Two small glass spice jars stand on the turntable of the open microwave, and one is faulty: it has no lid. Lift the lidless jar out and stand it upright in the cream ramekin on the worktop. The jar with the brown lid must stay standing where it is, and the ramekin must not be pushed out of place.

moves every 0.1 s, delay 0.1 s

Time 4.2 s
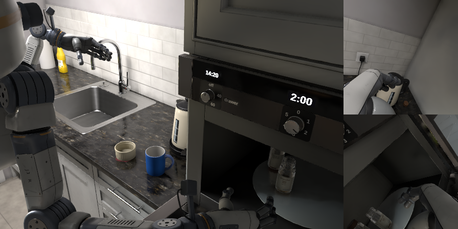C528 R545621381542517589590500457073t515503625i523592626m506591625r490540566l479539559e440621368 L432577514562553442429505430096t515512623i521394624m504394625r487393622l472396602e358609495

R518510520501498499500
R512506514
R507503507500499500500
hold
R501500500
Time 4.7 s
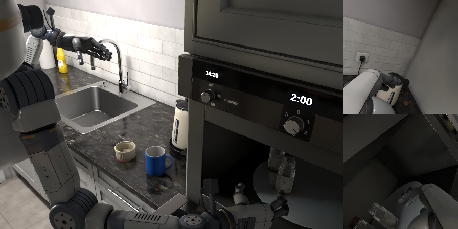C528 R552625390538516591592500461077t515501624i524593625m506593625r490540566l479539560e446621371 L432577514562553442429505430096t515512623i521394624m504394625r487393622l472396602e358609495

hold
hold
R502500502
R506501505
R513503511
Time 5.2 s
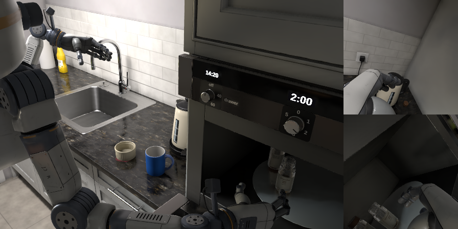C528 R554625391539516591592500461077t515501624i524593625m506593625r490540566l479539560e448620372 L432577514562553441429505430096t515512623i521394624m504394625r487393622l472396602e358609495

R520504516
R526504519
R531505522500501500500
R531505523
R527505522
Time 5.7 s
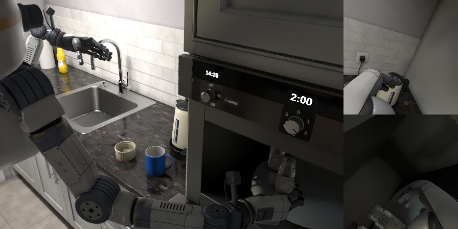C528 R568628402539515591592500461077t515501624i523593625m506593625r490540566l479539560e462615379 L432577514562553442429505430096t515512623i521394624m504394625r487393622l472396602e358609495

R521504520
R517502518t500502500i500499500m500498500
R513502516t500503500r500500499
R511501515t500509500i500496500m500495500r500500498l500500498
R508501513t500505500i500495500m500495500r500500499l499500500
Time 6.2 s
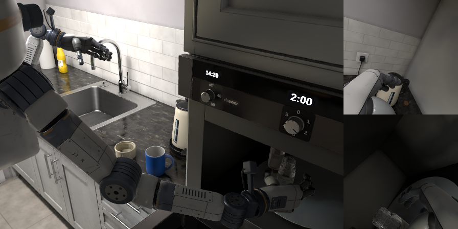C528 R577629412539516591592500461071t515505624i523591625m506590625r490540566l479539559e472609385 L432577514562553442429505430096t515512623i521394624m504394625r487393622l472396602e358609495

R505500510t500505500i500495500m500495500r500500501
R503500506t500501500i500499500m500499500r500500501l500500501
R501501503t500507500i500497500m500497500r500500499l501500499
Rt500501500i500499500m500499500r500501500l501500500
R500500500t500507500i500495500m500496500r500500499l500500499
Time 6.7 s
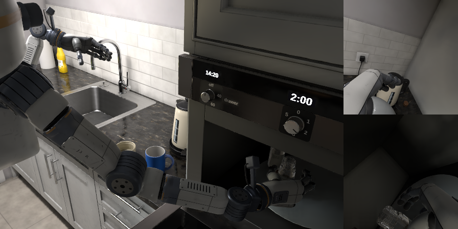C528 R579629415539516591592500461059t515512624i523585625m506585625r490540565l479539559e473607387 L432577514562553442429505430096t515512623i521394624m504394625r487393622l472396602e358609495

Rt500504500i500495500m500495500r500500501l500500501
Ri500495500
R500500500t500498500i500495500m500495500
Ri500495500m500495500
Ri500495500m500495500
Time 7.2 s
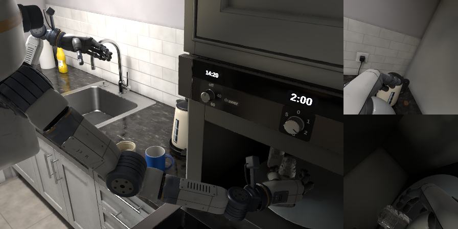C528 R579629415539516591592500461049t515513624i523578625m506577625r490540566l479539560e473607387 L432577514562553441429505430096t515512623i521394624m504394625r487393622l472396602e358609495

Ri500495500m500496500
Ri500495500m500495500
Ri500495500m500496500
Ri500495500m500496500
Ri500495500m501496500
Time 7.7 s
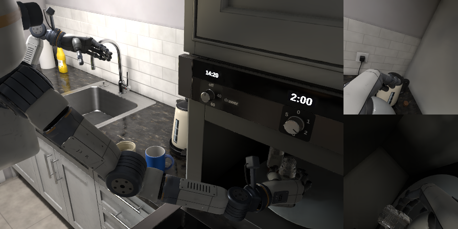C528 R579629415539516591592500461043t515512624i523570625m506571625r490540566l479539560e473608387 L432577514562553441429505430096t515512623i521394624m504394625r487393622l472396602e358609495

Ri500495500m501495500
Ri500495500m500495500
Rt500504500i500499500m499500500
Rt500511499i500498499m500498499r500500498l500500499
Rt501517498i499495498m500496498r500500497l501500497
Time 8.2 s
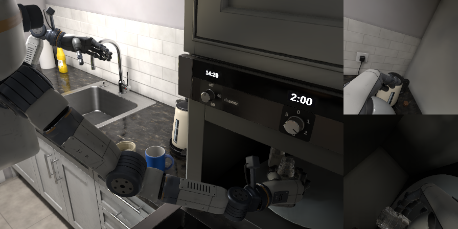C528 R579629415539516591592500461039t515514624i524567626m506568625r490540566l479539560e473607387 L432577514562553441429505430096t515512623i521394624m504394625r487393622l472396602e358609495

Rt501517497i499492497m500493497r500500497
R500498500t501517498i499490498m499491497r500500497l501500497
R500494500r500500497
R500493500t501518497m500491497r500500497l500500498
Rr500500497l500500498
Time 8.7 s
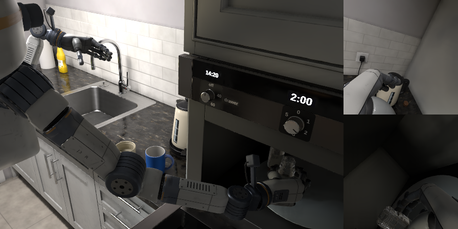C528 R579628415539516591592500461036t515515624i524565626m506567625r490540561l479539555e473608386 L432577514562553441429505430096t515512623i521394624m504394625r487393622l472396602e358609495

R500498500t502520497i499491497r500500497l500501498
Rl500501498
Rr500501498l500501498
hold
hold
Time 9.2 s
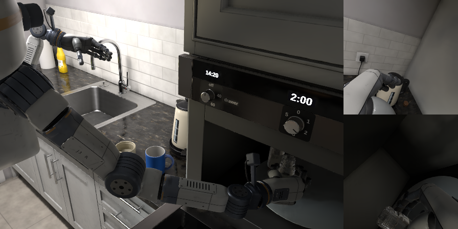C528 R579627415539516591592500461036t514515624i524565625m507567625r491541557l479540552e473608386 L432577514562553441429505430096t515512623i521394624m504394625r487393622l472396602e358609495

Rr499501499l500501499
hold
hold
Rr500502499e500500491
Re499500484
Re500499484
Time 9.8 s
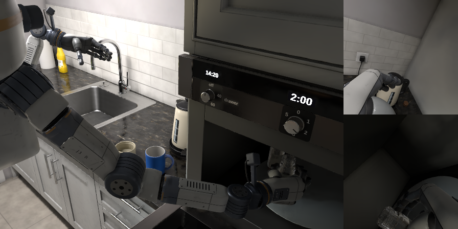C528 R579627415539516591592500461036t514515624i524565625m507567625r490542556l478541551e472608383 L432577514562553441429505430096t515512623i521394624m504394625r487393622l472396602e358609494

Re500498486
R500499501e501498487
Re501497488
Re502496488
R498500498e500498488
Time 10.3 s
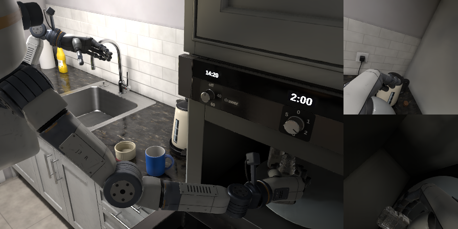C528 R579627415539516591592500460036t514515624i524565625m507567625r490543556l478541551e473607376 L432577514562553441429505430096t515512623i521394624m504394625r487393622l472396602e358609494

R494500494t503520497e495502487
R488498490e488506482
R482497485500499499500e482507476
R475497480e476507469
R468497475501498500500
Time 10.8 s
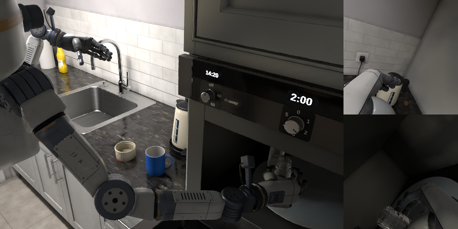C528 R573627409539516591592499461036t515515624i524565625m507567625r490543556l478541551e465609364 L432577514562553441429505430096t515512623i521394624m504394625r487393622l472396602e358609495

R462496473501497500500
R458495473501497500500
R455496474500496500500
R453496475500494500500
R452496479501493500500e458496480
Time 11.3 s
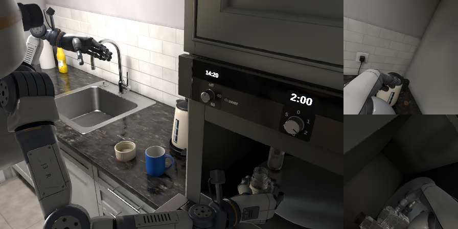C528 R550625395534516593594500465036t515515625i524565625m507567625r490543556l478541551e443610347 L432577514562553441429505430096t515512623i521394624m504394625r487393622l472396602e358609495

R450496484501493500500
R449495491500493499500
R449495499500492499500
R450496508500491500500
R451496516501491500500
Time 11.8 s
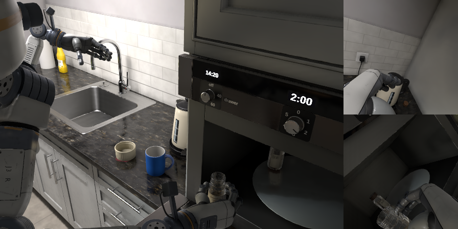C528 R522622390522516596597500478036t515515625i524565625m507567625r490543556l478541551e420606341 L432577514562553441429505430096t515512623i521394624m504394625r487393622l472396602e358609494

R453497523501491500500e468494500
R456497528500492500500e472493500
R459497532500492500500e477494502
R462497535501492500500e481495503
R464498537500492500500e486496503
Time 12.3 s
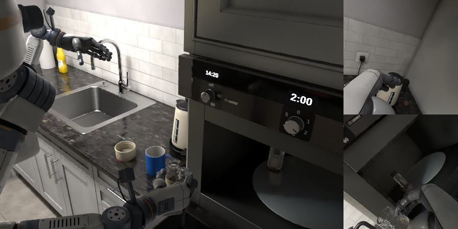C528 R497620405507516598600500492036t515515625i524565625m507567625r490543556l478541551e406603342 L432577514562553441429505430096t515512623i521394624m504394625r487393622l472396602e358609495

R466498539500492500500t503520497i498490498m500492498e491497502
R468498542500492500500e499497498
R472500543500493500500e507499495
R474503545500493500500e515503496
R477504546500493500500e524507497
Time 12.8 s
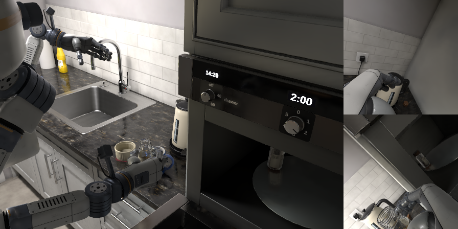C528 R480620429494516599600500506036t516515625i524565626m507567625r490543556l478541551e406603341 L432577514562553442429505430096t515512623i521394624m504394625r487393622l472396602e358609495

R479506547500494500500e538509496
R481509548501495500500e556509496
R484512548501495500500e567511504
R486515547499496500500e557515518
R489519545498497500500e535520530
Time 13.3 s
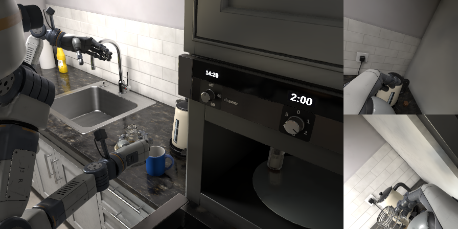C528 R469624456483514598599500517036t516515625i524565626m507567625r490543556l478541551e433609344 L432577514562553442429505430096t515512623i521394624m504394625r487393622l472396602e358609495

R490520542499497500500e516523535
R492520537500497500500e504521534
R495519530e496516530
R497516522499499500500e491512524
R498513514t501519496i498489496e489509517
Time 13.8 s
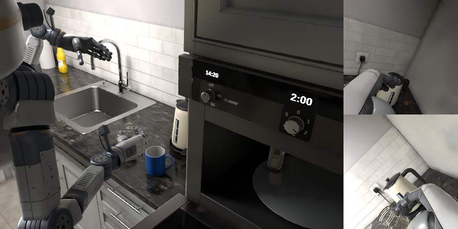C528 R464634476479515597598500522036t516515625i524565626m507567625r490543556l478541551e434620361 L432577514562553442429505430096t515512623i521394624m504394625r487393622l472396602e358609494

R500509507e491505510
R500504503500500500500e496502504
Re500500501
hold
hold
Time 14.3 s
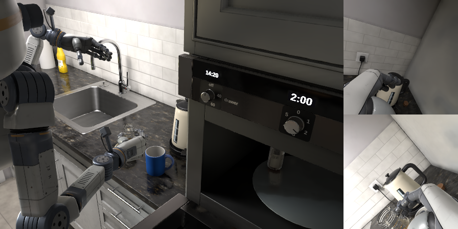C528 R464638479478516596598500522036t515514624i523565625m507566625r490543556l478541551e432621364 L432577514562553442429505430096t515512623i521394624m504394625r487393622l472396602e358609495

R500502499t502520497i499491497e500502500 L500502500
R500508499e501508499 L500508500e500508500
R500516500e500516500 L500516500e500516500
R500522500e495521502 L500522500e500521499
R500524500e490523503 L500524500e499523498
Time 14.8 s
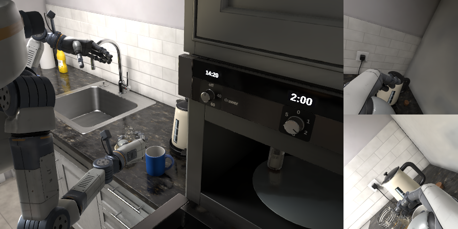C528 R464643479478516596598500522036t515515624i524565625m507566625r490543556l478541551e431627364 L432583514562553441429505430096t515512623i521394624m504394625r487393622l472396602e358615494

R500523500e495521501 L500522500e499521499
R500517500e508518497 L500517500e501518502
R500508500e511511496 L500508500e501511503
Re505504498
hold
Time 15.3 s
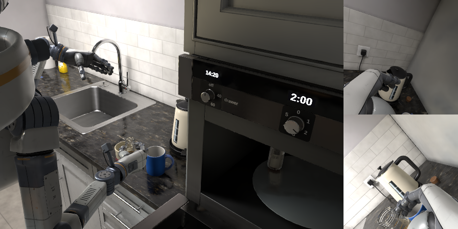C528 R464651479478516596598500522036t515515624i524565625m507566625r490543556l478541551e432635364 L432591514562553442429505430096t515512623i521394624m504394625r487393622l472396602e358623495

hold
hold
R498501506
R496501514
R493502524
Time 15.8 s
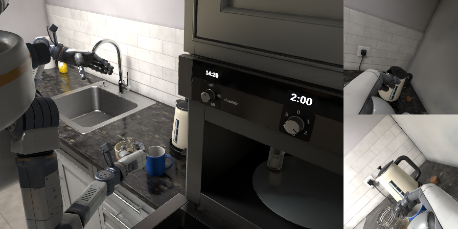C528 R463651481478516596598500522036t515515624i524565625m507566625r490543556l478541551e433636366 L432591514562553442429505430096t515512623i521394624m504394625r487393622l472396602e358623495

R490504532
R488505539e502507536
R487504543e511504540
R487504544e517501542
R487505543e512498543
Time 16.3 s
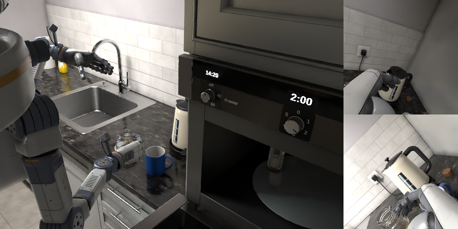C528 R457653501478516596598500522036t515515624i524565625m507566625r490543556l478541551e437638386 L432591514562553442429505430096t515512623i521394624m504394625r487393622l472396602e358623495

R488507541e502497543
R489508538e497495541
R491513527
R495518516
R498523507
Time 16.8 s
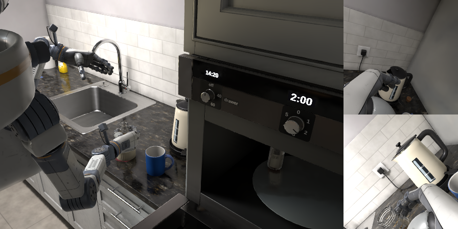C528 R452659521478516596597500522036t515515624i524565625m507566625r490543556l478541551e438636406 L432591514562553442429505430096t515512623i521394624m504394625r487393622l472396602e358623495

R499524502
R499524500e509494514
R500521500e509493516
R502517499e504494513
R500511500e501495510
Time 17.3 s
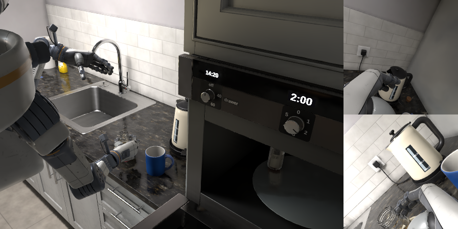C528 R452671522478516596598499522036t515515624i524565625m507566625r490543556l478541551e442632414 L432591514562553442429505430096t515512623i521394624m504394625r487393622l472396602e358623495

R500508500e500496508
R500506500e500497506
hold
R500504499t500520497m499492497
hold
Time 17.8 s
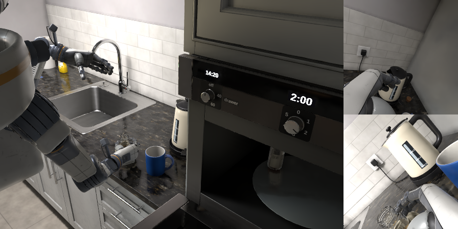C528 R451673522478515596597499522036t516515624i524566625m507566625r490543556l478541551e442631417 L432591514562553442429505430096t515512623i521394624m504394625r487393622l472396602e358623495

hold
hold
hold
hold
R501502498t499511499i499495499m500495498
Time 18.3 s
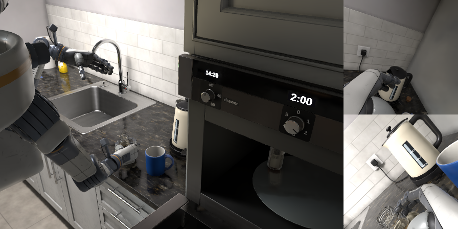C528 R451673522478515596597499522036t516515624i524566625m507567625r490543556l478541551e442631417 L432591514562553441429505430096t515512623i521394624m504394625r487393622l472396602e358623495

R501500498t500501500i500499500m500499500
Rt500498500i500502500m500502500 L500500500
Rt500497500i500504500m500504500
Rt500493500i500514500m500514500r500499502l500499501
Rt499492500i500515500m500514500r500498504
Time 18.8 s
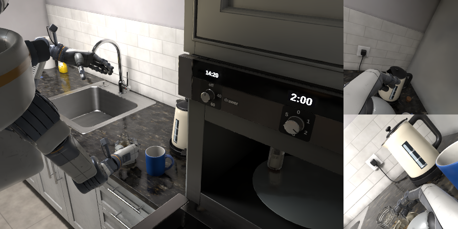C528 R452673522478516596598500522043t516511625i524569625m507570625r490543556l478541551e442631416 L432591514562553441429505430096t515512623i521394624m504394625r487393622l472396602e358623495

Rt499498500r500497505l501498505
Rt499504500i500504500r500499506
hold
R500499499t500501500i500503500m500503500r500501503l500500502
R500495496r500500502l500500502e507502491
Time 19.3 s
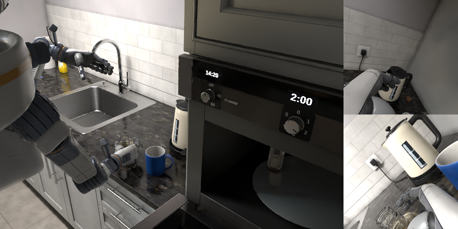C528 R452673522478516596597500522058t515510625i524583626m507583625r490541563l479539556e442631415 L432591514562553442429505430096t515512623i521394624m504394625r487393622l472396602e358623495

R502491491t500494500i500506500m500506500r500500502
R503486485i500505500l500500502
R504481481t500494500i500505500m500505500
R503477478t500495500i500505500m500505500
R501474475t500494500i500506500m499506500r500499500
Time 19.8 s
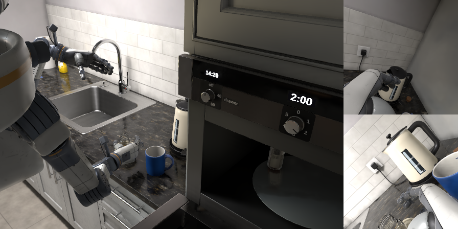C528 R453666514478516596598500522072t515503625i524591626m507590625r490541566l478539559e447635400 L432591514562553441429505430096t515512623i521394624m504394625r487393622l472396602e358623495

R500470471t500494500i500506500m499506500e509502461
R499466467501500500500t500494500i500506500m500506500e512498460
R499468468t500495500m500505500
R499472473t500496500i500503500m500504500
R499480481
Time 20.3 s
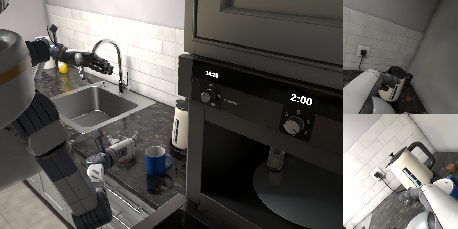C528 R453650498478516596598500522091t515494625i524600626m506599626r490540566l478539559e452634380 L432591514562553441429505430096t515512623i521394624m504394625r487393622l472396602e358623495

R499487488
R500494494
R500498499
hold
hold
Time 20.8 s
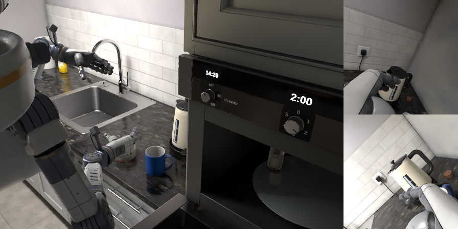C528 R452645493478516596598500522093t515493624i524601626m506601626r490540566l478539559e453633377 L432591514562553441429505430096t515512623i521394624m504394625r487393622l472396602e358623495

hold
hold
hold
hold
hold
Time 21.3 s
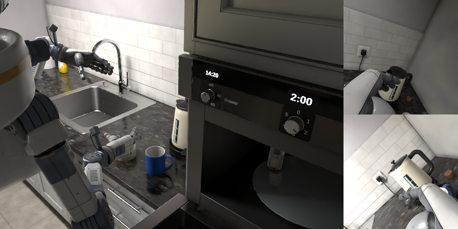C528 R452645493478516596598500522094t515493624i524601626m506601626r490540566l478539559e453633377 L432591514562553441429505430096t515512623i521394624m504394625r487393622l472396602e358623495

hold
hold
hold
hold
hold
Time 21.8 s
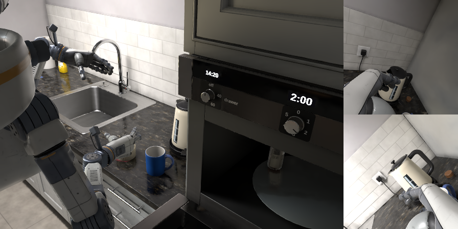C528 R452645493478516596598500522094t515493624i524601626m506601626r490540566l478539559e453633377 L432591514562553441429505430096t515512623i521394624m504394625r487393622l472396602e358623495

done
